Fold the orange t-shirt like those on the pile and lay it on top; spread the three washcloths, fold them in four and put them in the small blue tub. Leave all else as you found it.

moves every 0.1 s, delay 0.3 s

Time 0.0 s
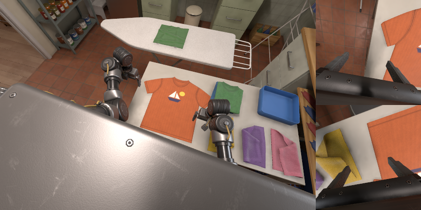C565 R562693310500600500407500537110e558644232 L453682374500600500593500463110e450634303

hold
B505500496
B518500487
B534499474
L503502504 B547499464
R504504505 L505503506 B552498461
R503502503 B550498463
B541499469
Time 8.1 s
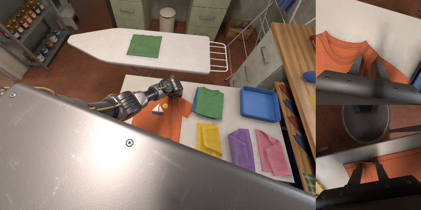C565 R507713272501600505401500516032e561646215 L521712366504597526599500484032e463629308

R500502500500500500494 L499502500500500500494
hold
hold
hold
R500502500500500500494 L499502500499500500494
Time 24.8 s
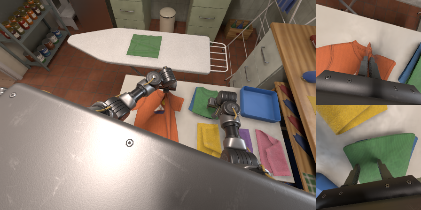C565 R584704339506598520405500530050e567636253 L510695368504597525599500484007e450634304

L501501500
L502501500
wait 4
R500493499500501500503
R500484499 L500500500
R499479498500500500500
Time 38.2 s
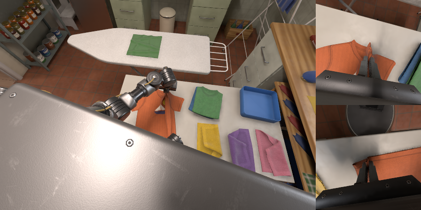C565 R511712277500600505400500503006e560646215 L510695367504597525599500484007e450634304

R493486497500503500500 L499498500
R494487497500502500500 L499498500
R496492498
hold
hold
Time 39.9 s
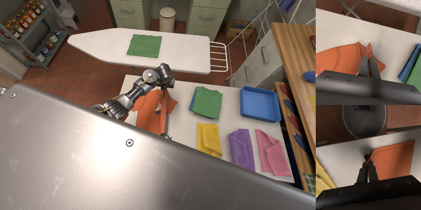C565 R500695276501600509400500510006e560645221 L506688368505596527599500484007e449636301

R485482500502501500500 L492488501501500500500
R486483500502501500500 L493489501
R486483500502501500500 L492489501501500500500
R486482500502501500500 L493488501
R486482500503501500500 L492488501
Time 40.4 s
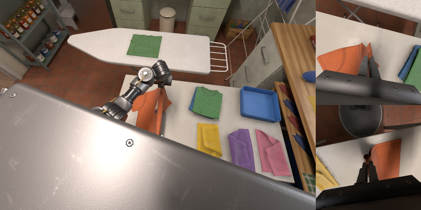C565 R493686276502599514401500512006e558645227 L502682369505596528599500485007e448637299

R485482500503501500500e489497511 L493488501501500500500
R486483500502501499500e487497510 L492489501
R485483500502502500500e486497511 L493488501501500500500
R487484500502502500500e488497511 L493489501
R492489500 L496493500
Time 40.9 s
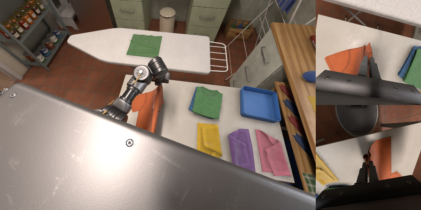C565 R486677276502598518401500514006e554643234 L498676369505595530599500484007e448638296

hold
hold
L500500501
hold
hold
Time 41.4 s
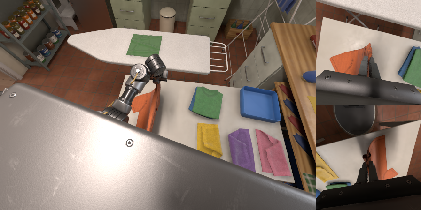C565 R481672276503598520401500516006e549642238 L496672369505595530599500484007e449638294

hold
L499500500
hold
hold
hold
hold
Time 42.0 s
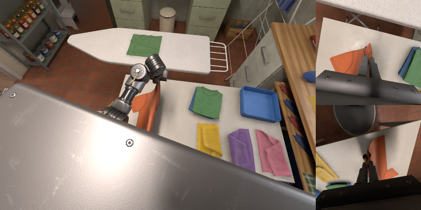C565 R481672276503598520401500516006e549642238 L496672369505595530599500484007e449638295

hold
R507506498499500501500 L508506499501500500500
R515513497499500502500 L515512498502500501500
R519516497498500502500 L519516497
R519516497498500502500 L520516497
R518516497498500503500 L519516497501500500500
R518517497498500503500 L518516497502500500500
R517516497498500502500 L516516497502500501500
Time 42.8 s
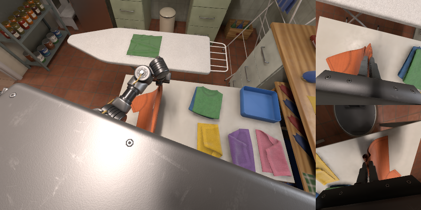C565 R487677275501598518401498516006e555644232 L501677369504595532599501485007e447637299

R517516497498500502500 L516515498
R517517497499500503500 L517516498501500501500
R517516497500500504500 L518516498502501501500
R517516497500500504500 L517517497
R516517497500500504500 L516516497501500501500
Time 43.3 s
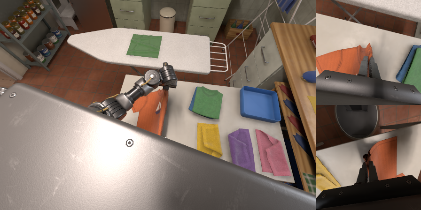C565 R495685274496599515401494516006e561645223 L510685367502594534599503485007e447635303

R515517497500500504500 L515516497501500501500e513492510
R515517497500500504500 L516516498502500501500
R515516498500500504500 L515516498502500501500
R514516498500499504500 L515516497501500501500
R513514498500499504500 L513513498501500502500
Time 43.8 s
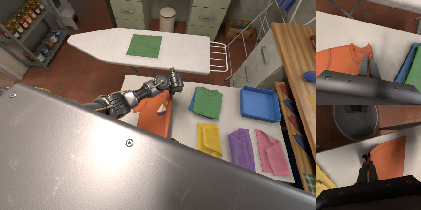C565 R504693273489598514402487516006e564645209 L518694366500593536599506485007e452631308

R512513498500500504500 L513513498
R512512498500501503500 L512511498501500501500
R511511499500500503500 L512511498501500501500
R510510500501500504500 L512511498501500502500
R509510499501500504500 L512510499
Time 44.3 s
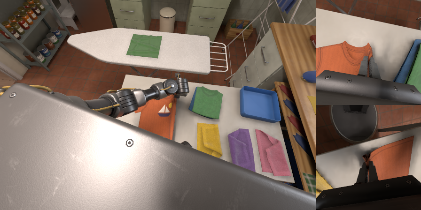C565 R511701271482597514403480515006e555644194 L525701365497593538598509485007e461628310

R509509498501500503500 L510509498500500502500
R509508498500500503500 L510508498
R508508499500500504500 L510507499500500501500
R507507499500500504500 L508507499500501502500
R504504498
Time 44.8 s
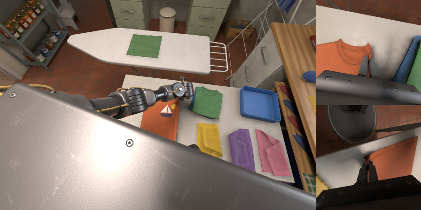C565 R516707271475596515405473515006e543641188 L531707364495592539598512485007e472624310

R502501499 L502501499
hold
L500500500
hold
hold
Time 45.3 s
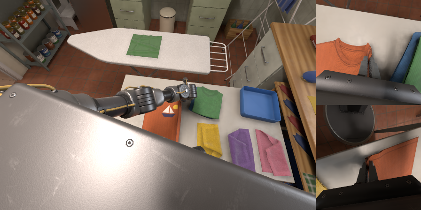C565 R519710270471595515406469514006e534639187 L534710363493592539598514484007e480620309

hold
R501500500501500500505 L502500500500500499504
R503500499501500500516 L503500500500500498515
R505499499 L505499499500500497500
R506499499499500500514 L505499499500500497500
R507499499499500499500 L506499499
R509498499500500498500 L507498499501500498504
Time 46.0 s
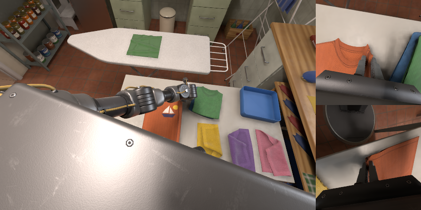C565 R519710270471594515406469514010e535639187 L535710363494592538598513484022e480620309

R510496499500500497500 L509496498502500497500
R511496498499500496504 L509496498501500497500
R510495498499500496500 L507495498501500497500
R508493499500500497504 L505493499501500497506
R505490500499500496500 L502491499500500497500
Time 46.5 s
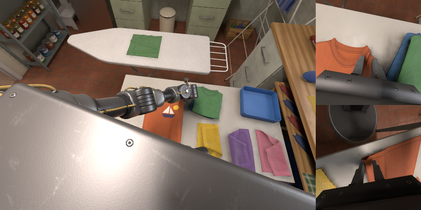C565 R523709269473595515405471515024e535639187 L538709363498592540598508485026e480620308

R502486500498500494504 L501487501498500497504
R501481500498500493500 L500483500497500497500
R501479499498500493500 L500480501497500497500
R501485499 L500487500
L500495501
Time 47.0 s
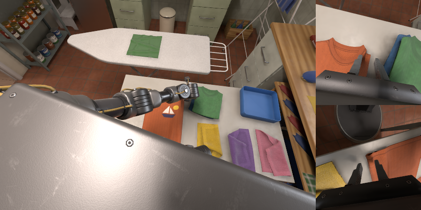C565 R527704269481597513403479515036e545641186 L541704362503592539599503484036e476623308

hold
hold
hold
R486501503499500499504 L487500502499500500505
R472501505499500497508 L473500503498500500508
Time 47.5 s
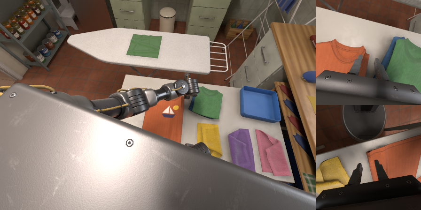C565 R527698269487599511402486516036e554642187 L541699363506593537599500484036e472624309

R466501506499500496500 L464501505497500500500
R465501505498500497507 L465501505497500500504
R465501505498499498500 L466501505497500501500e474508500
R465501504499499497504 L466501504497500501505e475507499
R465501504499500497500 L467500505497500500500e476507498
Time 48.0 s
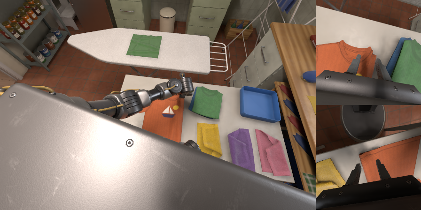C565 R518698270491599510402489516044e562644197 L532699364506594535599500484044e463628309

R466501505498500497504 L467502504497500500503
R465500505498500498500 L467501505497500501500
R465500505499500498504 L466501504497500501504
R466501505499500497500 L466500505497500501500
R469501505499500497500 L468501504
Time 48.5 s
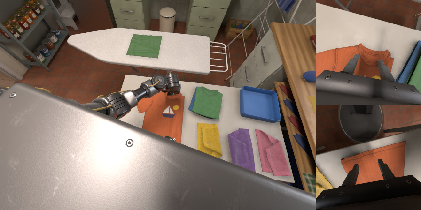C565 R501699273496600507401495516056e558646214 L515699366505595530599500484056e450632307

R479500503 L480500503499499500500
hold
hold
hold
hold
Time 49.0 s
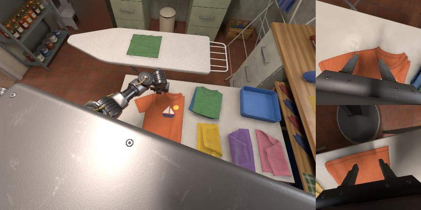C565 R485699275501600505401500516060e547644226 L499700368504596526599500485060e442635304

hold
hold
R499500500
hold
R500500500
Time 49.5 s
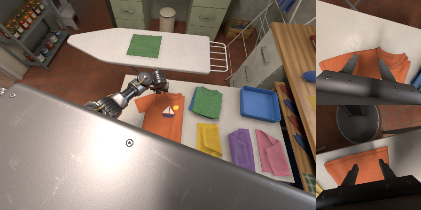C565 R485699275500600505401500516060e547644226 L499699368504597526599500485060e441635304

hold
hold
R499508500 L499508500
R498515499 L498515499
R498518499 L498518499
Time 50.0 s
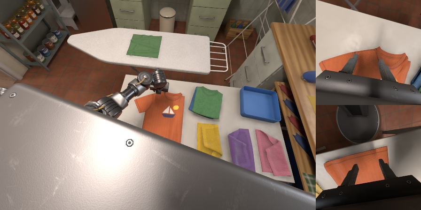C565 R485699275500600505401500516060e547644226 L499699368504597526599500485060e441635304

R498516500 L499515500
R499515500 L499513500
R499513499 L498512499
R499510499 L499511499
R499509500 L499509499
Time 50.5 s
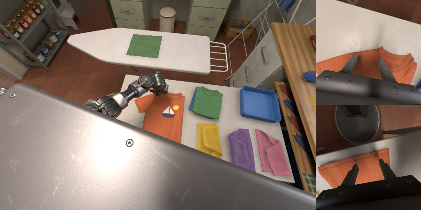C565 R484706275501600505401500516060e546644227 L499706368504597526599500485060e441634305

R500507500 L500507500
R500506500 L500505500
R500504500 L501504500
R500503500 L500503500
hold
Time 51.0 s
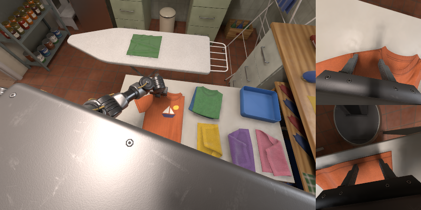C565 R484712275501600505401500516060e545644227 L498711368504597526599500485060e441634306

hold
L500502500
hold
R500502500500500500496 L500502499499500500496
R501502500
R502502500500500500490 L502502499500501500495
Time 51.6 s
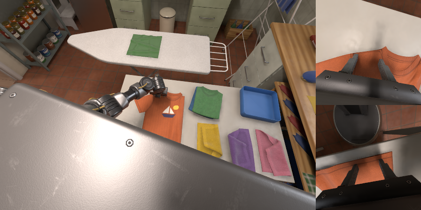C565 R483713275501600505401500516060e545644228 L498712368504596526599500485060e442634306

R503502499
R503502499500500500497 L503502499500500500496
R504502499
R504502499499500500496 L503502499499500500495
R504502499 L503502499
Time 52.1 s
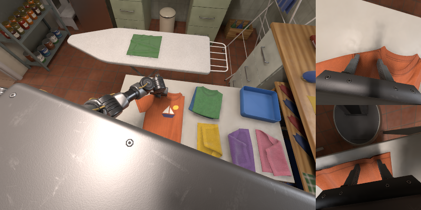C565 R484712275501600506401500516048e546644228 L499712368504596526599500484048e442634306

R504502500500500500496 L503502500500500500496
R504502499 L503502500
R504502499500500500496 L503502499500500500496
R504502499 L503502499
R505502499500500500495 L503502500500500500496
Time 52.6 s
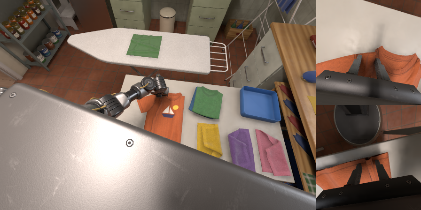C565 R485712275500600505401500516039e546644227 L500712368504597526599500485039e443634307

L503502500
R504502499500500500496 L503502500500500500495
R504502499 L503502499
R504502500499500500496 L502502499500500500496
R504502500 L503502499
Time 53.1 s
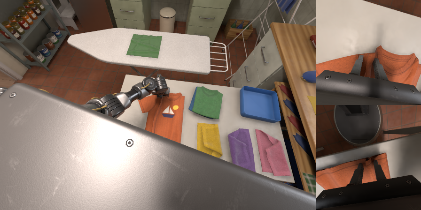C565 R487712275500600506401499516027e548644226 L502712368504597526599500485026e444633307

R503502499500500499496 L503502500499500500496
R504502499 L503502500
R504502499500500500496 L502502500500500500496
R504502499 L503502499
R504502499500499500493 L503502499500500500493
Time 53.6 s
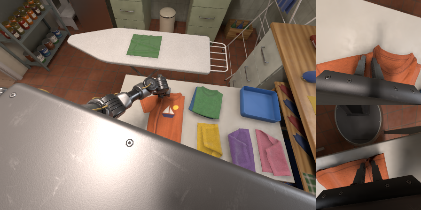C565 R488712275501600506401500516018e549644226 L503712368504597525599500485018e446633307

R504502499500499500493 L503502499500500500493
R504502499 L502502499
R504502499 L503502499
R504502499 L503502499
hold
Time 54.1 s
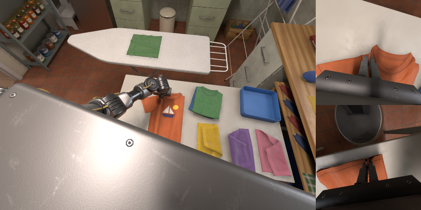C565 R489712275500600506401499515006e550645225 L504712368504596526599500485006e446633307

R503502499
hold
R502502500499501499500
hold
hold
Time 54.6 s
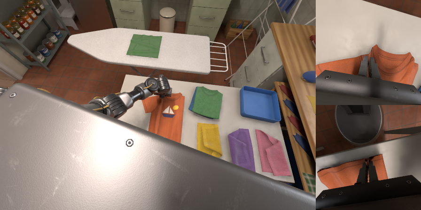C565 R490712274500600506401499515006e551645224 L505712367504596526599500485006e447633307

R507494499501500500500 L507494499
R513485498 L512486498
R516481497502500500500 L516481498501500500500
R516480497502500499500 L515481497
R515481497502500499500 L515482497502500500500
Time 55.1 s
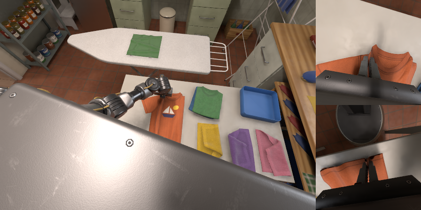C565 R492710274500600506401499516006e553645222 L507709367504597526599500485006e448633306

R514482498 L515482498
R515483498502500499500 L515483498
R515483498 L515483498501500500500
R516484498502500500500 L515484498
R514485498502500500500 L515484498502500500500
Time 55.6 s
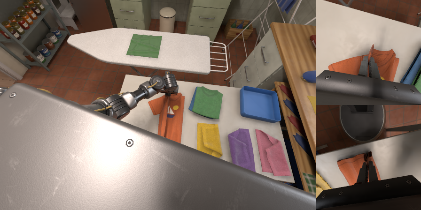C565 R499701273501600509401500516006e559645220 L514701366504596528599500485006e451633306

R514486497502500499500 L514485498
R514486498502500499500 L514486498
R514487498502500499500 L514487498501500499500
R514487498503500500500 L515487498
R515487497503500500500 L514487498501500500500
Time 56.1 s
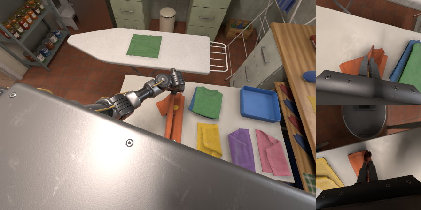C565 R507693271502599513401500516006e566645217 L521693365504595530599500485006e455632306

R514488497502500499500 L514487498501500500500
R514488498502500499500 L514487498501500500500
R514488498 L514487498501500500500
R514487498501500500500 L514487498
R513488498501500500500e506498490 L514488498501500500500
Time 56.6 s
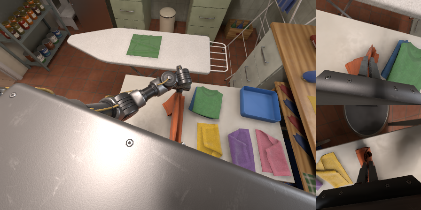C565 R514686270502598517401500516006e574644216 L529686363505595532599500485006e459630307

R514488498 L514488498
R514489498501500499500 L513488498
R514489498 L513488498
R512489498501500500500 L513489498501500500500
R508493499501500500500 L508493499
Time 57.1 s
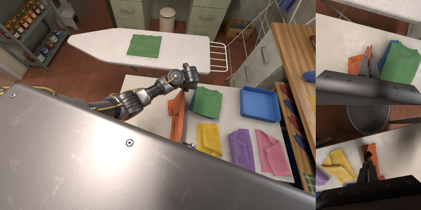C565 R521680269502598519401499516006e578643211 L536680362505594533599500485006e465628308

hold
R500500500
hold
hold
hold
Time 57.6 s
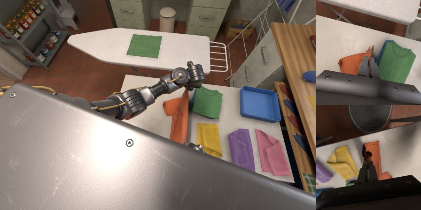C565 R526676269503598521401500515006e581642209 L540676362505594534599500485006e469626308

hold
hold
hold
L500500500
hold
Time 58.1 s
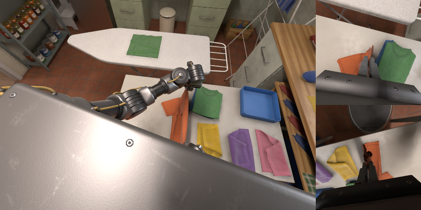C565 R526676269503598521401500515006e582642209 L540676362505594534599500485006e469626308

hold
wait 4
R494505501499500500500 L494505501499500499500
R488511502 L488511501499500498500
R485514502498500499500 L484514502499500497500
R485513502498500499500 L485514503499501497500
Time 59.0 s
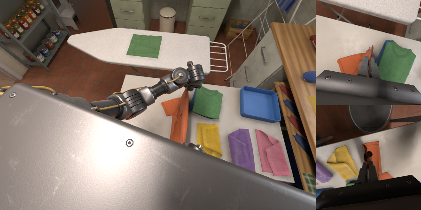C565 R525677269503598520401500516006e581643210 L539677362505594533599500485006e468627308

R485513502498500499500 L485514502498501497500
R486513502498500500500 L486513502498500498500e487505499
R486514502498500500500 L486514502498500498500
R486513502498500499500 L486514502499500497500
R486514502498500499500 L485515502498500496500
